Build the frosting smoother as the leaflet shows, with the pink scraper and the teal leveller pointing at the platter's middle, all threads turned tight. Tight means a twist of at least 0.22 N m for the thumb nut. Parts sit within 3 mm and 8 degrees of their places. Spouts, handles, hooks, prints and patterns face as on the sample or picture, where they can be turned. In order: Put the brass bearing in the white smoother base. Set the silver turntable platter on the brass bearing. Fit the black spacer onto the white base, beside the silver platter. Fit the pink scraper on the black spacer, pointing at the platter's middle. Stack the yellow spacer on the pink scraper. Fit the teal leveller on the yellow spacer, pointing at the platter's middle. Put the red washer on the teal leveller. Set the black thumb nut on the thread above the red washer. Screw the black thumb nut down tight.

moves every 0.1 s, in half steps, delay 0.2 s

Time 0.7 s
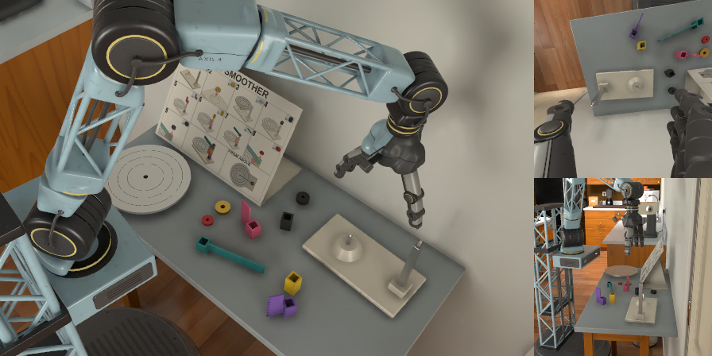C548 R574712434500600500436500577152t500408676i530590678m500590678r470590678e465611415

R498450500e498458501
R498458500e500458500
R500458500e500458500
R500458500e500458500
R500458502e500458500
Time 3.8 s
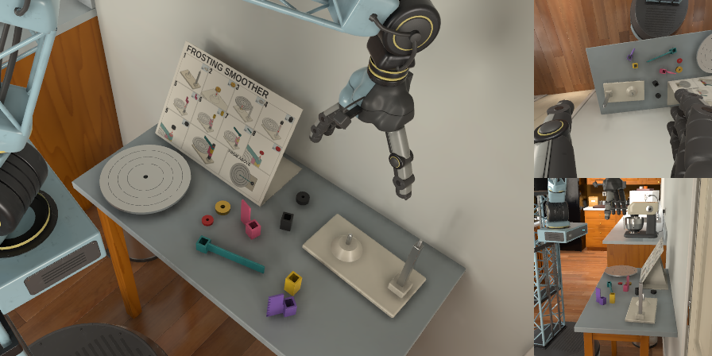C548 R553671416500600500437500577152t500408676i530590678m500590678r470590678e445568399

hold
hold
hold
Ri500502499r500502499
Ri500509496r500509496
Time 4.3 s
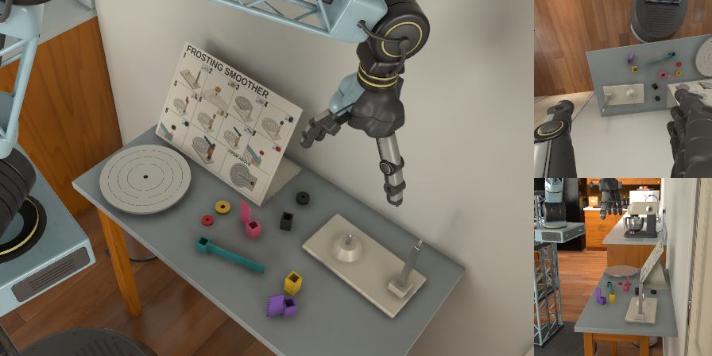C548 R551672414500600500437500577152t500408676i530590678m500590678r470590678e442568396

Ri500517491r500517491
Ri500523488r500523488
Ri500520488r500520488
Ri500516489r500516489
Ri500511491r500511491
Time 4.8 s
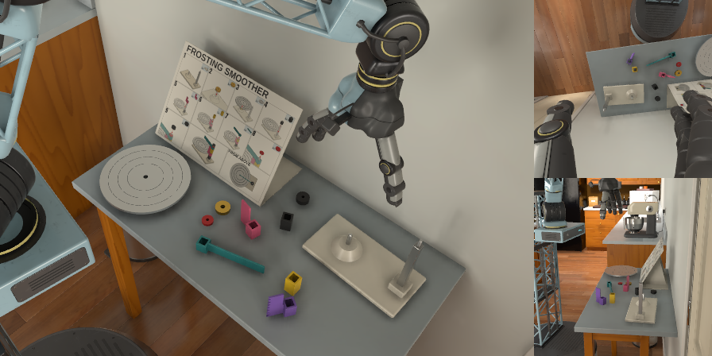C548 R551672414500600500437500577152t500408676i530605671m500590678r470605671e442568396

Ri500511491r500511491
Ri500508493r500508493
R497504503t500503500i500503497m500498500r500503497
R494512509500496500500t500506500m500494500
R486522515498492500500t500509500m500491500
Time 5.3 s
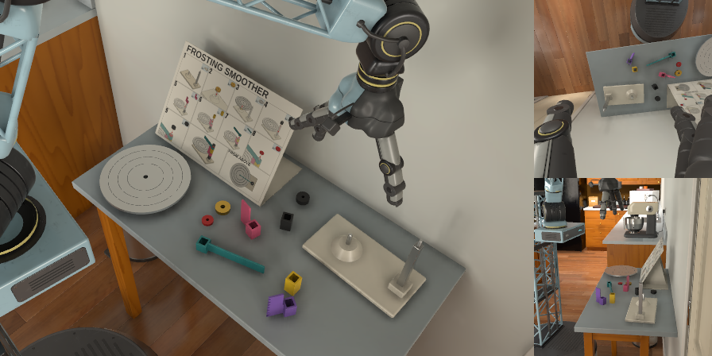C548 R551672414500600500437500577152t500407676i530624658m500590678r470624658e442568396

R480534524498488500500t500510500m500490500
R471546534498482500500t500510499m500490499
R463560542496478499500t500509499m500489499
R457570549496474501500t500507500m500489500
R452576554496472501500t500506500m500489500
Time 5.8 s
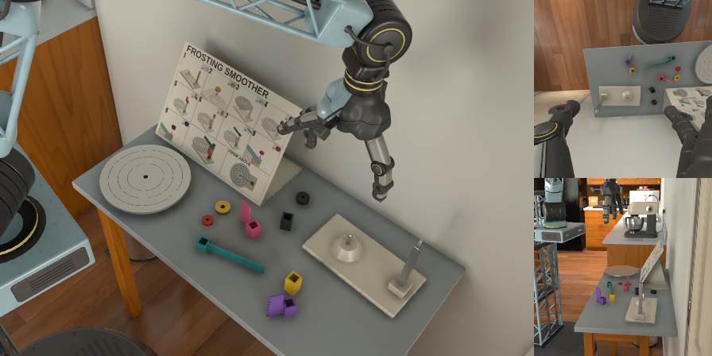C548 R546679419500600498430501571135t500419676i530624657m500578679r470624657e441568397

R452578554496470499500t500506500m500489500
R452580554496472499500t500507500m500489500
R449580555496472501500t500508500m500489500
R451580558496470501500t500508500m500488500
R451578556496470501500t500509500m500488500
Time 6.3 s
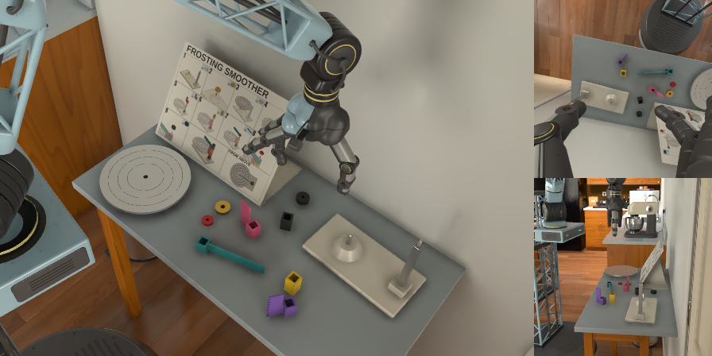C548 R534700433501600494414504551109t500429676i530624657m500561678r470624657e443569402

R451578556496472501500t500509499m500488494
R451580556495472503500t500509500m500488489
R451580556495470503500t500509500m500492491
R449580555496470501500t500510500m500496492
R449580555496472501500t500510499m500497493
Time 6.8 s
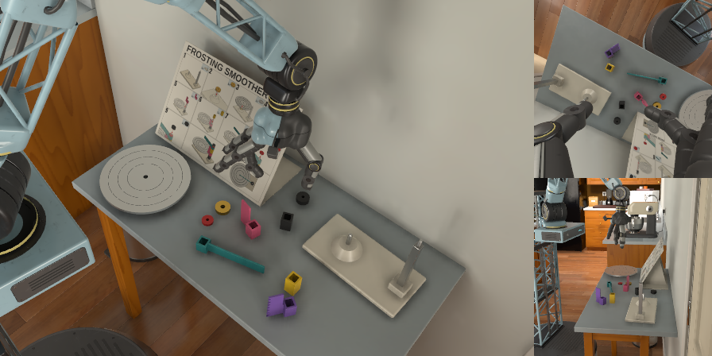C548 R521721448502599489403505525079t500440676i530624657m500542673r470624657e451573409

R450580553495472503500t500510495
R452580554497472503500t500510490
R452580554497472503500t500510487
R451578556495470503500t500505492
R451580556495472503500t500503493
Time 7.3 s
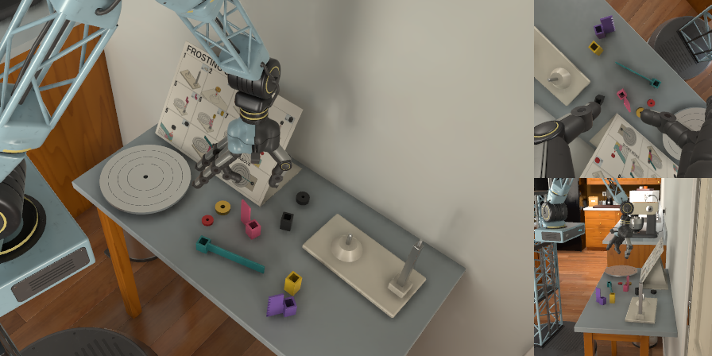C548 R508743463503599485400503498059t500454672i530625657m500536662r470624657e463581422

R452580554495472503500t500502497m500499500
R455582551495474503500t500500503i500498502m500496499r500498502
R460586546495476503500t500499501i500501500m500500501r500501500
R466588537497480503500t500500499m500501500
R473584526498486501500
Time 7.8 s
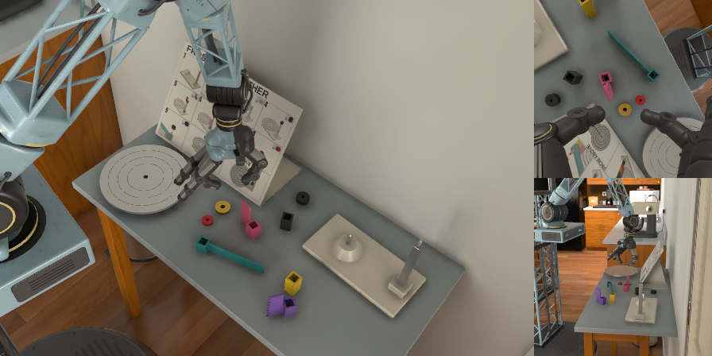C548 R495765478504598481404499472051t500462662i530624657m500535662r470624657e472595442

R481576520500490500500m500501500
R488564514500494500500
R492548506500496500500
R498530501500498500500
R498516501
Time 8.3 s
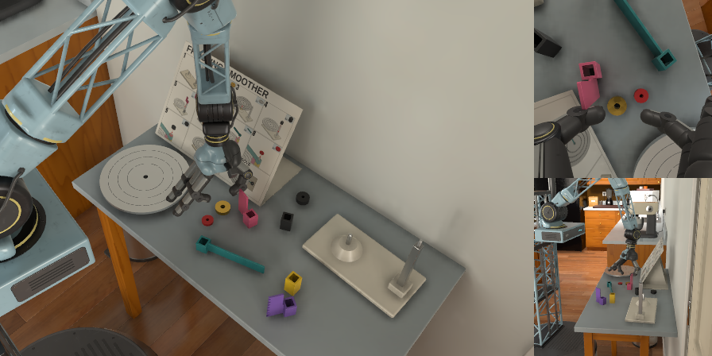C548 R489787485505598480408496460051t500462661i530624657m500536662r470624657e477611460

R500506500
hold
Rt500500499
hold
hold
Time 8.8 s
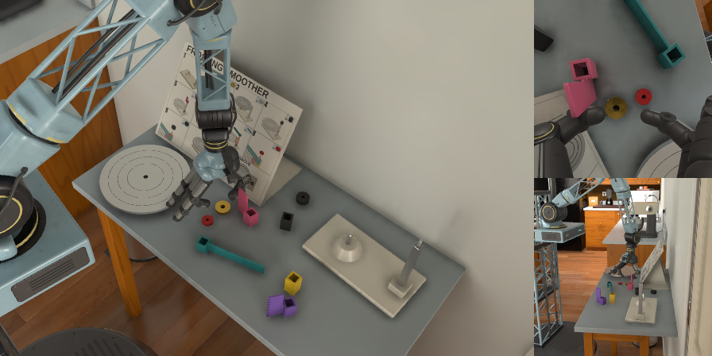C548 R489791485505598480409496459051t500462661i530624658m500536662r470624658e478614464

R503508503
R507516506
R510528509
R510534511t500500501
R506536508
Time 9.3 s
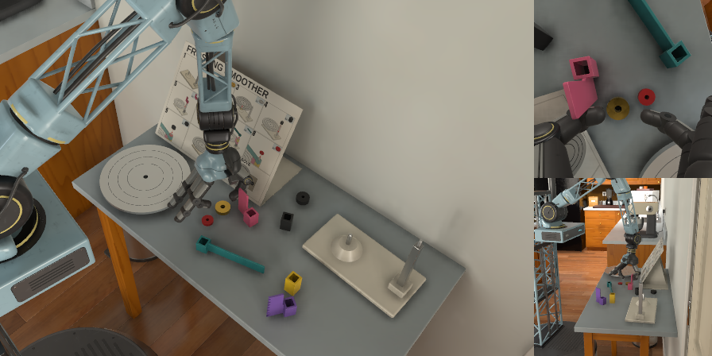C548 R490794486505598479409496459051t500462660i530624658m500536662r470624658e479616464

R501532502
R498522500
R500512502
hold
Rt500499501
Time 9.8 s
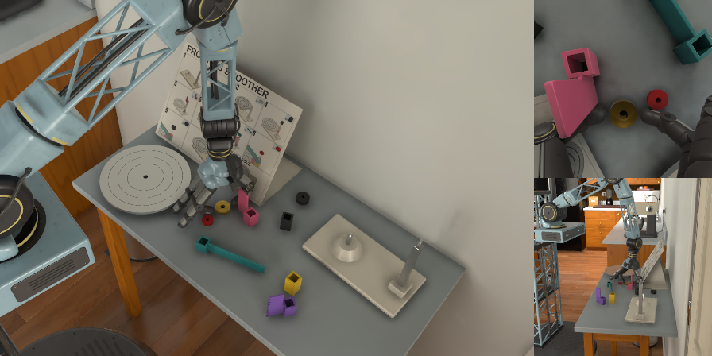C548 R491801487505598480409497459050t500463659i530624658m500536662r470624658e481623469

hold
Rt500498502
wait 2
Rt500503500m500496498
Rt500505499m500495498
hold
Rm500497499
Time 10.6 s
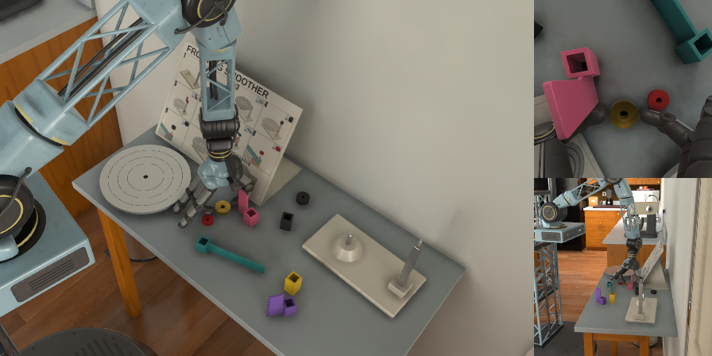C548 R491801487506598480409497460048t500463659i530624658m500535661r470624658e480623469

Rm500495499
Rt500505501m500495500
Rt500505501m500499500
Rt500501500m500498499
Rt500503499i500498502m500493497r500498502
Rt500505497i500494505m500487494r500494505
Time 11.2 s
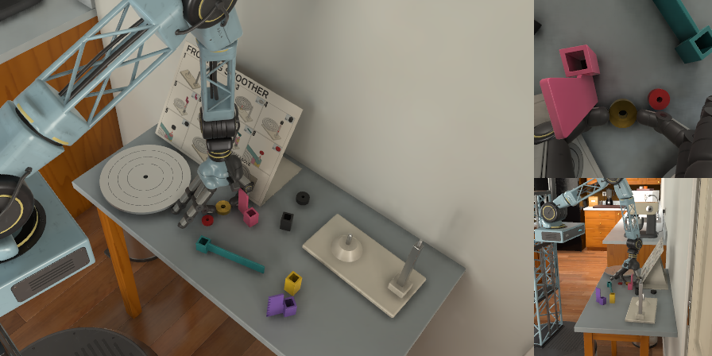C548 R491802488505598480409497459038t500469658i530624658m500530661r470624658e481624469

Rt500507497i500490508m500486494r500490508
R500498498t500506498i500491507m500489496r500491507
R500494498i500492506m500491497r500492506
R500490498i500492505m500490497r500492506
R497484497t500505498i500492505m500492497r500492506
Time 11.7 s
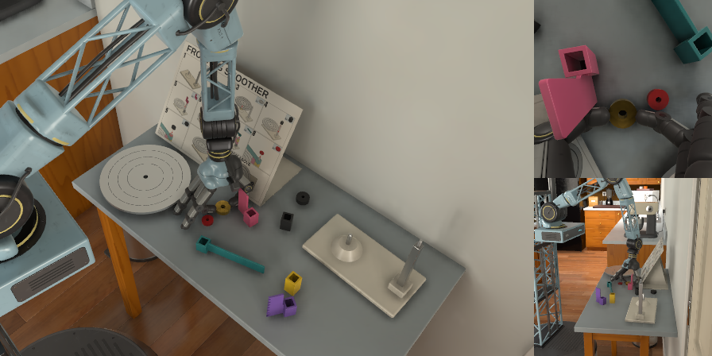C548 R491801487505598480409496459036t500469657i530615665m500528659r470618663e481624469

R493474494i500492505r500492505
R492470492t500504498i500492505m500494498r500492505
R490474491t500503499i500492505m500495499r500493504
R493482494t500504498i500494503m500494498r500492504
Rt500505498m500492497
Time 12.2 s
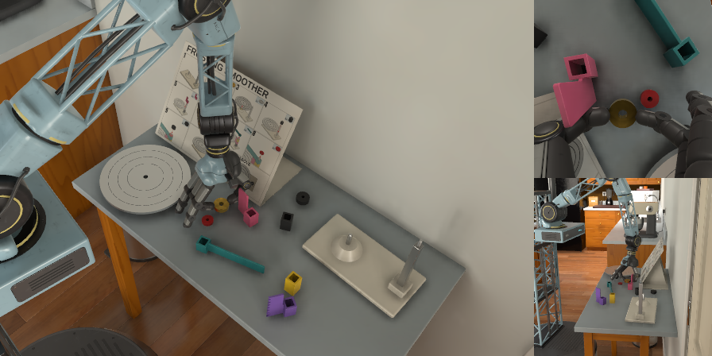C548 R489796486505598480409496459036t500469658i530603672m500528660r470607671e479619466

Rt500506497m500491496r500494503
Ri500498501m500489496r500494503
Rt500507497i500497501m500488495
Rt500508497
Ri500497501m500487495
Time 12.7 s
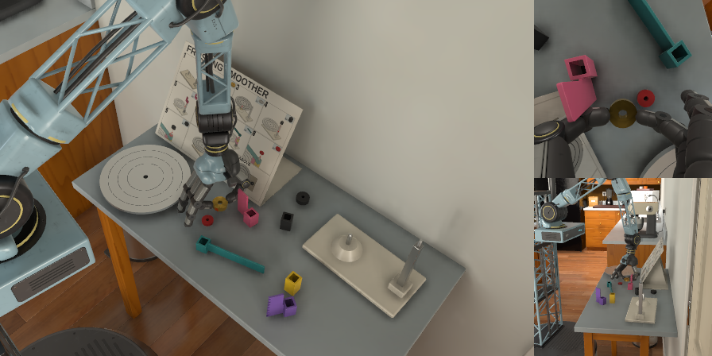C548 R489794485505598480409496459036t500469657i530598675m500528660r470597675e479617465

R500494500r500499500
R502484499
R507468498500502500500
R512452495500504500500
R521440491500506500500
R532432489502510500500
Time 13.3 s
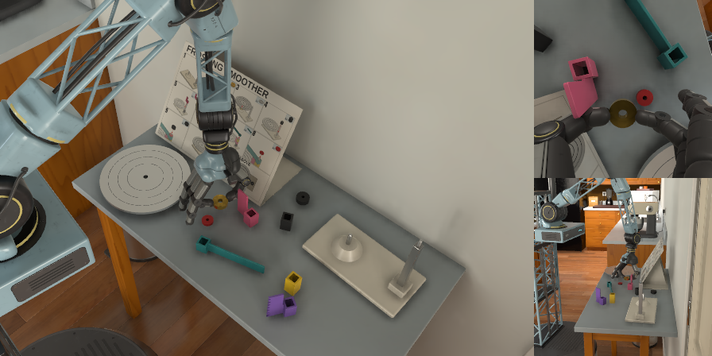C548 R489791485505598480409496460035t500469657i530595676m500528660r470594676e478614463

R547430485502514500500
R561436480500518500500
R574450477500522500500
R583464473500524500500
R592476469502526500500
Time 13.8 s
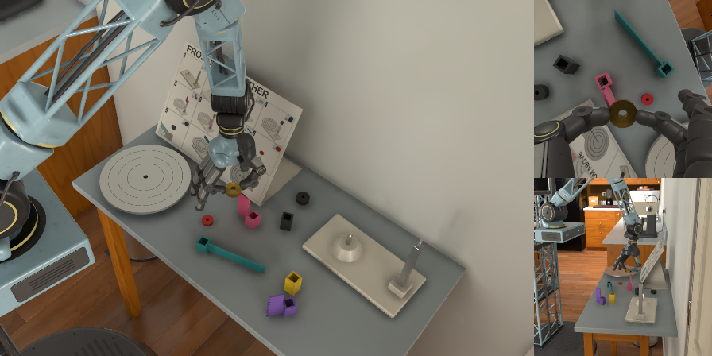C548 R499774481503598480405497470035t500469657i530595676m500528660r470595676e478603447

R595484466502528500500
R597492466500530500500
R597498466500530500500
R597502466500530500500
R599506467499528498500
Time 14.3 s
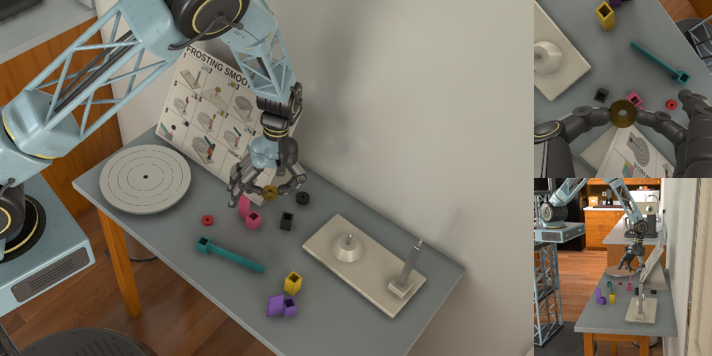C548 R523768473498598481400496494035t500469657i530595676m500528660r470595676e486605433

R597512466499528498500
R595514468498528500500
R595516466498528500500
R593518467498528500500
R583522471499526498500
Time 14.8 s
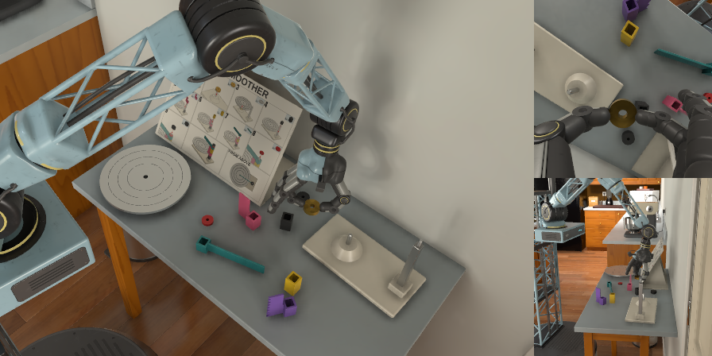C548 R549770464492598481402496522035t500469657i530595676m500528660r470595676e497617427

R572524477499520498500
R554524482500516498500
R538522487500512498500
R523518491
R511512497499502498500
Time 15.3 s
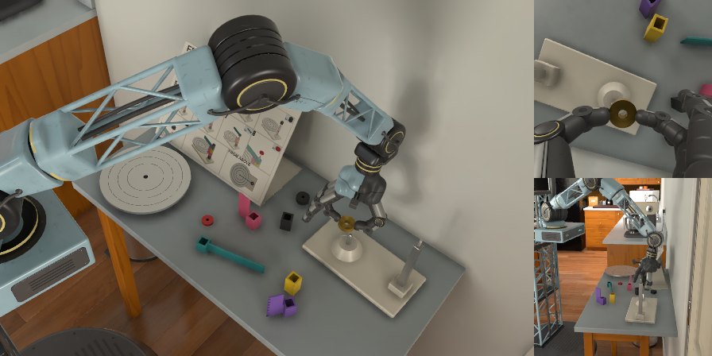C548 R570776457487598482410496542035t500469657i530595676m500528660r470595676e505631424

R502508499
hold
hold
hold
R498502500
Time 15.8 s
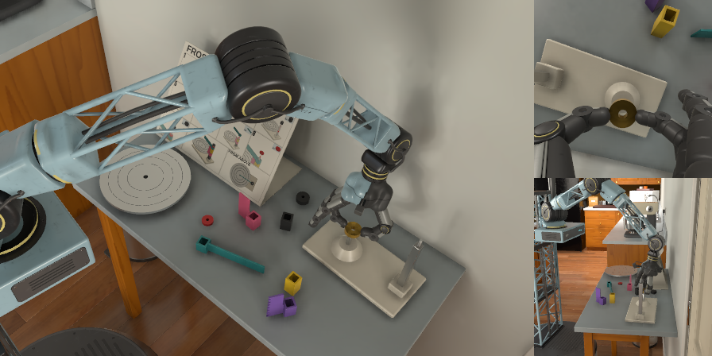C548 R573779456488598482411497545035t500469657i530595676m500528660r470595676e507635424

R498506500
R496512499
R496516499
R497520497498500500500
R499524498
R498530500
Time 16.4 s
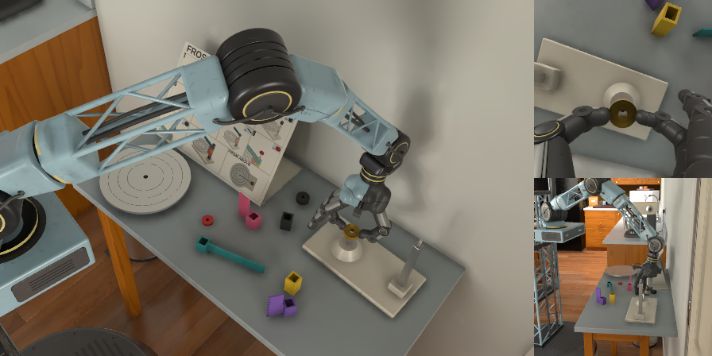C548 R573781455488598482411497545035t500469657i530595676m500528660r470595676e508636424

R500534500
R500532500
R500526500
R498516500
R500508500
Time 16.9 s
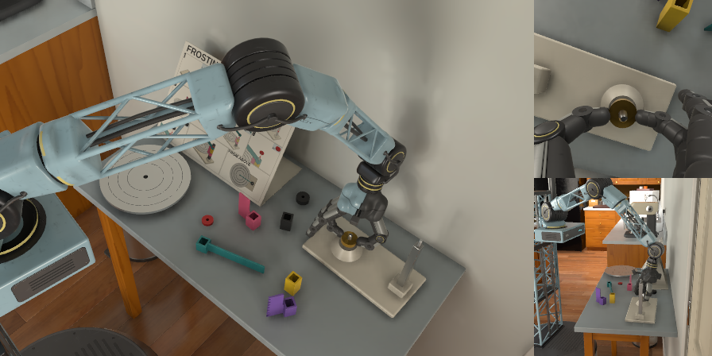C548 R572789455488597481411498545035t500469657i530595676m500528660r470595676e509642426

R500502500
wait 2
Rt500504498m500494498
Rt500500501m500499500
R498498500t500499500m500501500
Rt500499500
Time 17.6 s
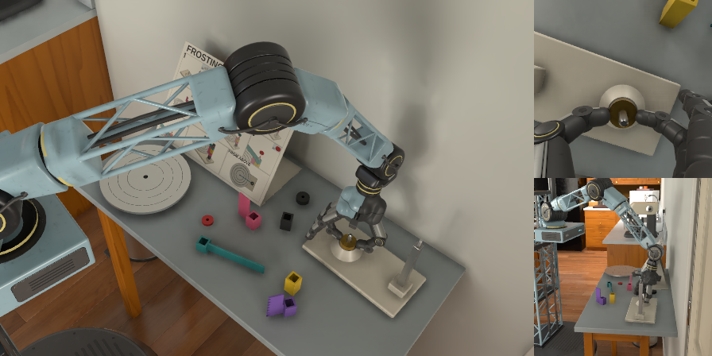C548 R572792455488598481411498545036t500469657i530595676m500528660r470595676e510644426

R500498500m500501500
R500496500t500499500
R500488500t500495500i500502499m500505500r500502499
R500478500t500492503i500515492m500507502r500515492
R500464500t500494503i500520489m500506502r500517491
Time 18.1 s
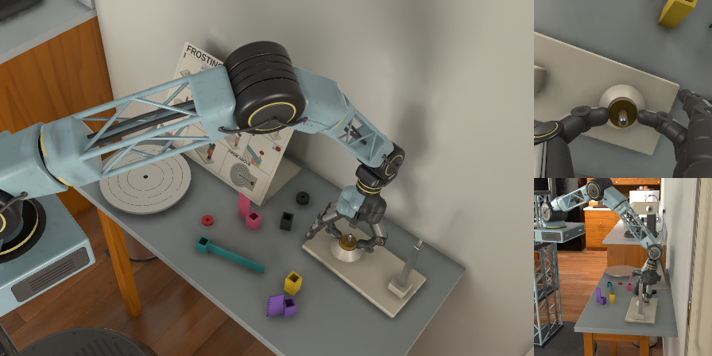C548 R572791455488597481411498545040t500467658i530595676m500530660r470595676e510643426

R500456500t500497502i500522486m500503502r500517490
R500460500i500516489r500515490
R500474500i500511491r500513490
R500488500r500510492
Ri500503497r500506495
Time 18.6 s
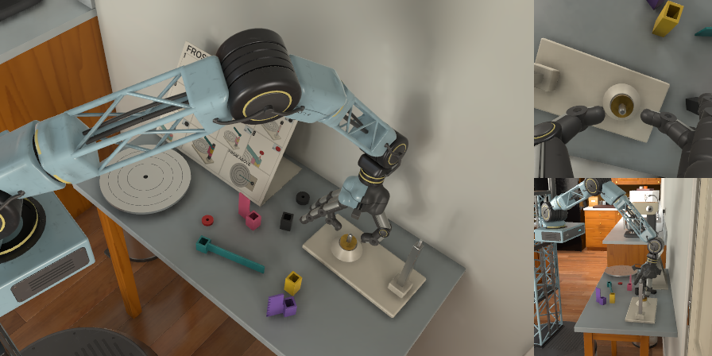C548 R572782455488598481411498545052t500461660i530620661m500537662r470616664e508637425

hold
Ri500503497
Ri500504496
Rt500493507i500499500m500506506r500495504
Rt500477516i500491507m500523515r500485512
Rt500461517i500480512m500536516r500476516
Rt500457511i500481511m500541510r500474516
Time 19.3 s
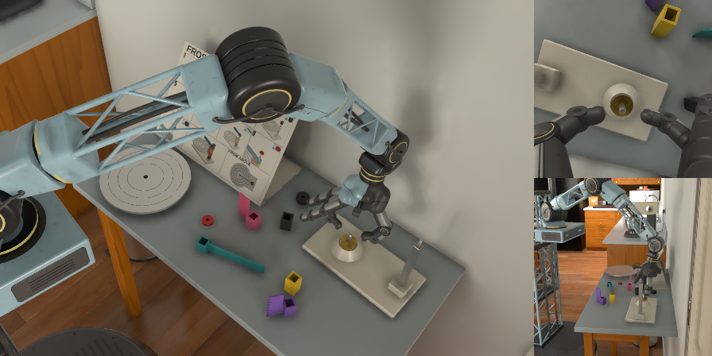C548 R572781455488598481411498545053t500461661i530619662m500538664r470624658e507636425

Ri500480509r500480511
Rm500514500r500487506
Rt500491498m500509499
Rt500494498
R498498500t500498498i500497500m500500499r500497500
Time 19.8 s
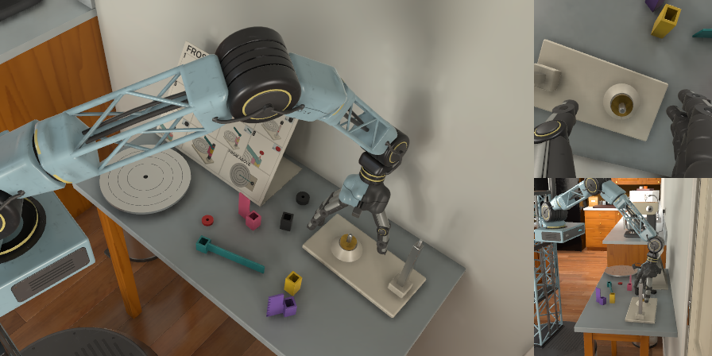C548 R572781455488598481411498545148t500413678i530593677m500584679r470594677e507636425

R489494501500500498500t500503499i500494500m500493499r500494500
R478486505501498496500t500508500i500491500m500489500r500492500
R462478511502496492500t500510500i500490500m500489500r500490500
R449472516502494490500t500511500i500489500m500490500r500490500
R429464522503494488500t500509500i500489500m500489500r500489500
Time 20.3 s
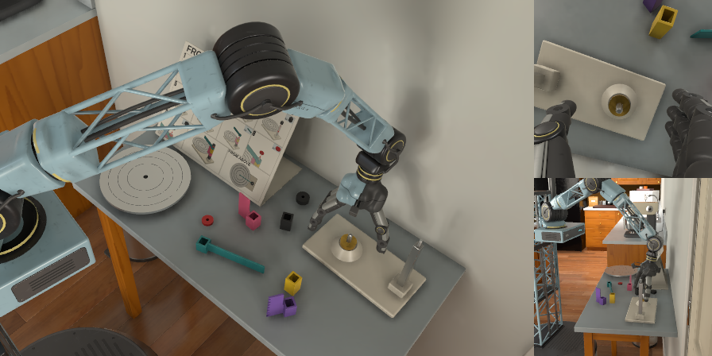C548 R570780456490598481411499545146t500413676i530585678m500582678r470585678e506633425

R416458524503492486500t500507500i500489500m500489500r500489500
R405454526504490484500t500506500i500489500m500489500r500489500
R400454529504490484500t500506499i500489500m500496500r500489500
R398458528502492484500t500507499i500495500m500496500r500496500
R398460528502490484500t500508499i500496500m500497500r500495500e414426547
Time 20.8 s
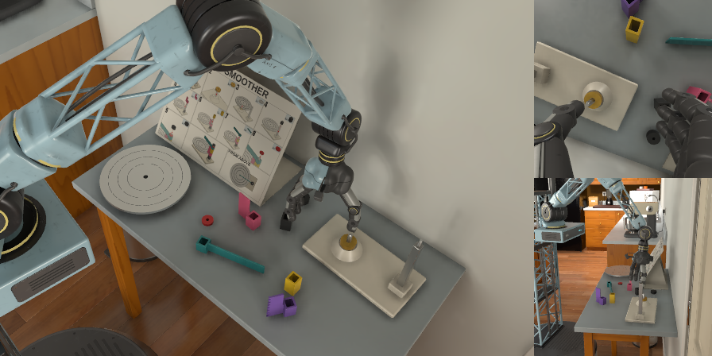C548 R551770461503599484408509538117t500425677i530568678m500566678r470569678e492611430

R398466528502490482500t500504500i500499500m500499500r500499500e419436538
R399474526502490482500t500503501i500495500m500496500r500495500e426448531
R405484526499492485500t500499500i500499500m500499500r500499500e434462533
R413492526499492485500t500503500r500499500e441472537
R418498523499492485500t500503500i500499500m500499500r500499500e450480537
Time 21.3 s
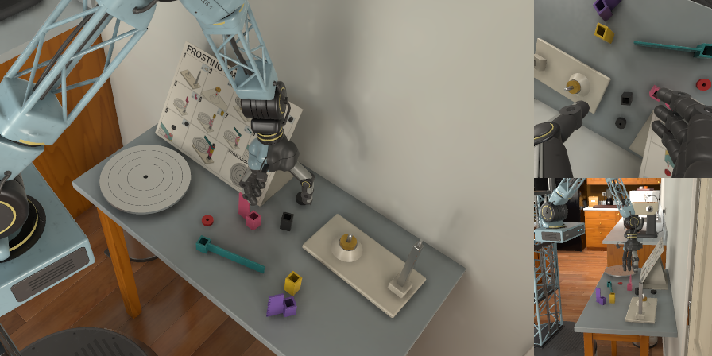C548 R524760469522597488408524530106t500433676i530561678m500562678r470562678e469592441

R421500520499494487500t500510500i500496500m500495500r500495500e456486537
R425504521501494488500t500503500i500501500m500500499r500500499e456492543
R422506522499494485500i500501500m500501500r500501500e456496547
R416508523499494485500e468502539
R409508525500492484500i500501500e473506541
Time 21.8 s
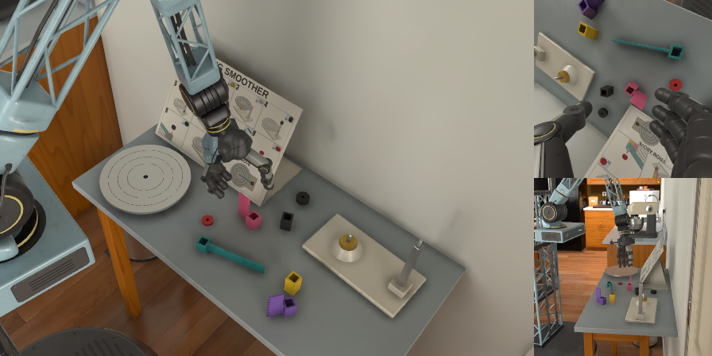C548 R503760476535593490410536524096t500439676i530558678m500558678r470558678e455586452

R403508527500492482500e469512552
R394508529499490481500e461518565
R389510530498490481500
R392510529498492481500
R392510529499492479500
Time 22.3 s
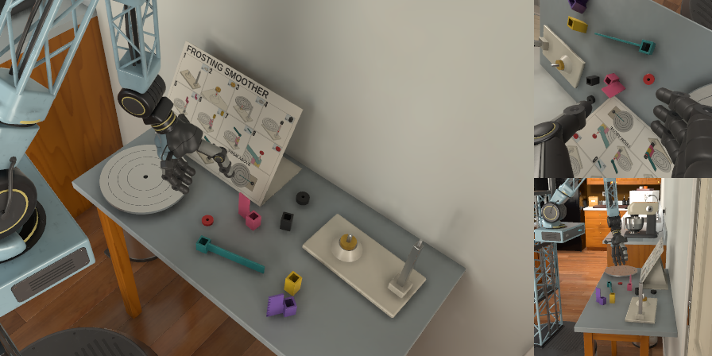C548 R478761483550586493415551517100t500437676i530560678m500561678r470561678e446589465

R392508529499490479500
R390510528497490481500
R392510529497492481500
R391510531497492479500
R392510529497492479500
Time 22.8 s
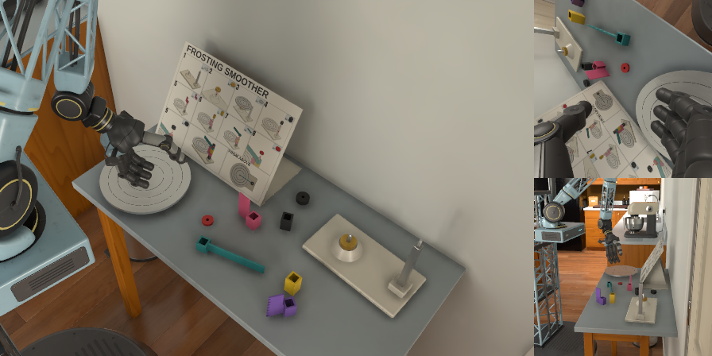C548 R449763491566575498425566509100t500437676i530560678m500561678r470561678e428599488

R394514527497492481500e406562563
R396518528497494481500
R403528527497494481500
R409540525496494483500
R427548519498496485500
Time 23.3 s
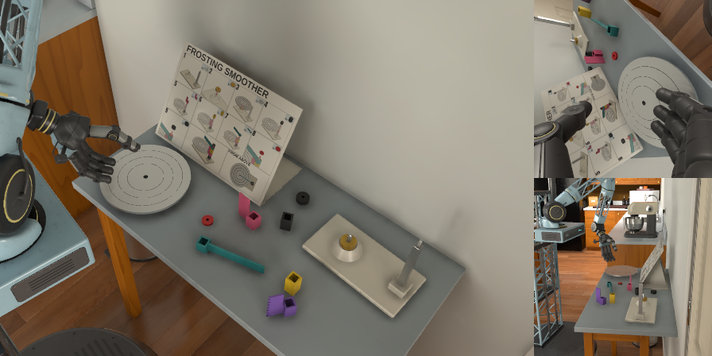C548 R421766500579561501439579503100t500437676i530560678m500561678r470561678e402615506

R445550515499496489500
R462546511499496494500
R476540506499498496500e474552520
R489528503e490538514
R496516501
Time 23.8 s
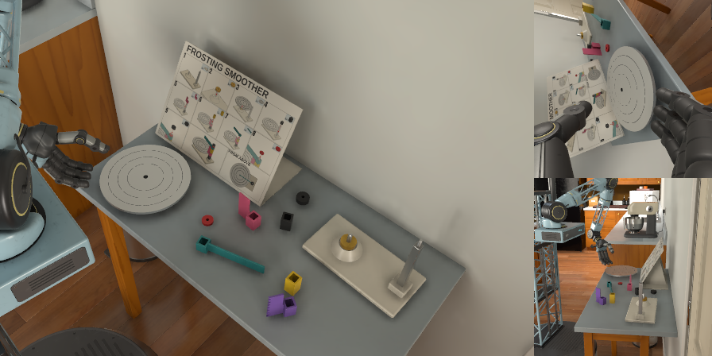C548 R402778505586551503449586498100t500437676i530560678m500561678r470561678e381635517

R498506500
hold
hold
Rt500502500i500499500m500498500r500498500
Rt500522500i500497500m500496500r500496500
Rt500516502
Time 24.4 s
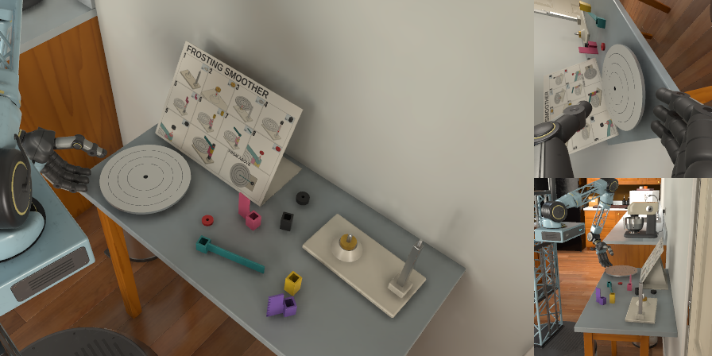C548 R401782506587550503450587498100t500437676i530560678m500561678r470561678e380640519

Rt500525497i500497500
Rt500524495
Rt500524494
Rt500521494
Rt500518495
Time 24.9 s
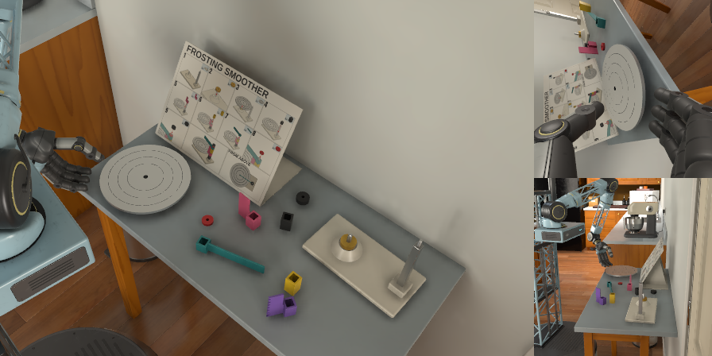C548 R401782506586550503450587498073t500461675i530557678m500557678r470557678e380640519

Rt500516496
Rt500514496
Rt500513496
Rt500513496
Rt500513496
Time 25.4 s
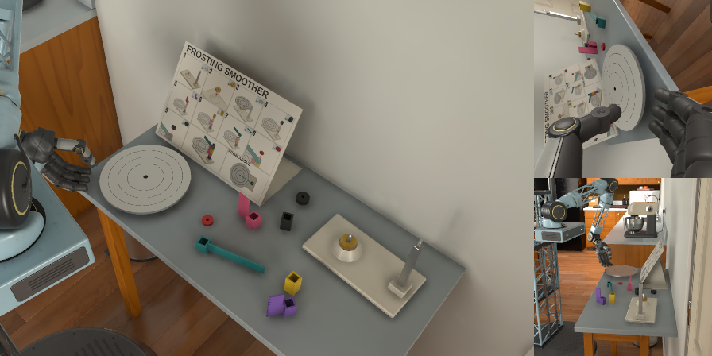C548 R401782506586550503450587498047t500487668i530557678m500557678r470557678e380640519

R502500500t500512496
R506504501t500512495
R510506502t500512495
R516510504
R519514507
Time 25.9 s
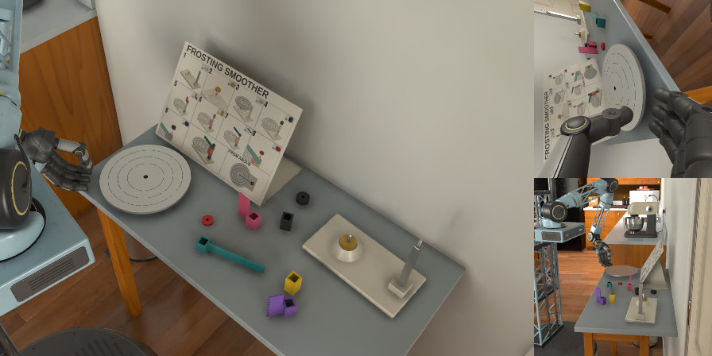C548 R401782506586550503450587498030t500504663i530557678m500557678r470557678e380640519

R521516507
R519514507
R515510506
R511508505
hold
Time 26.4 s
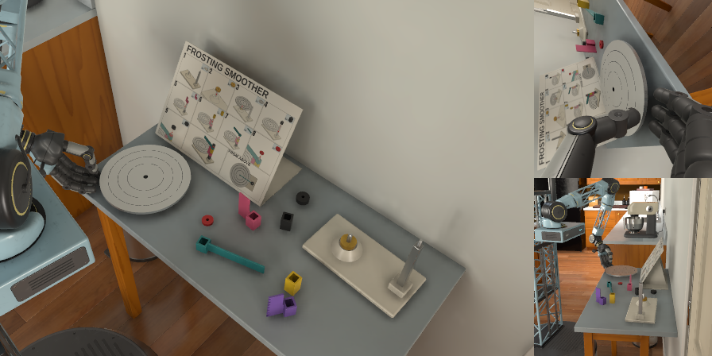C548 R406786507587550503450587498021t500513659i530557678m500557678r470557678e382643520

hold
hold
R506504501i500501501r500502500
R510504500501500496500i500502501m500502500r500503500
R520506501i500503501m500503500r500504500
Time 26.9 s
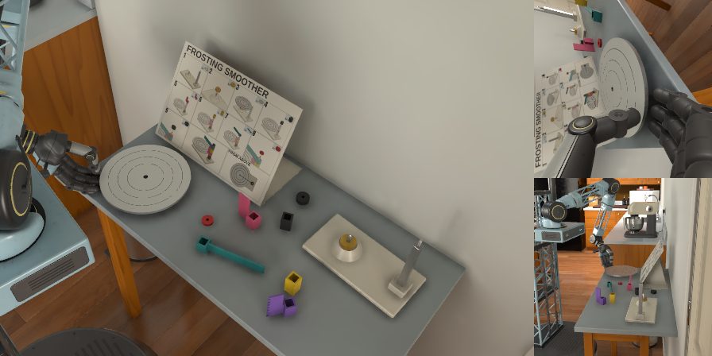C548 R407787508586551503449586498019t500513659i530556678m500556678r470556678e383643520

R530506503501500494500r500505500
R536504503500500490500
R537504501500500484500
R533502500500500473500i500501499m500501500r500500499
R531500499500500465500i500502498e459564515
